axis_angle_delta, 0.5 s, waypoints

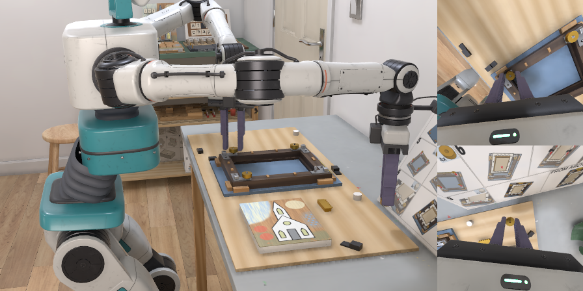R 579 -400 867, 0 0 -100, -41 -91 0, 24. L 356 56 850, 0 0 -100, 88 -48 0, 32. Base. Camera 18 -1316 1350, 20 92 -33, 98 -22 -3

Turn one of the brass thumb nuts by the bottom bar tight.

right position: -2.8 14.6 1.1; rotation: -0.01 0.01 1.00 32.0; gripper: 0.0
left position: 0.0 0.0 -0.1; rotation: -0.50 -0.81 -0.32 0.1
base: 0.0 0.0 0.0
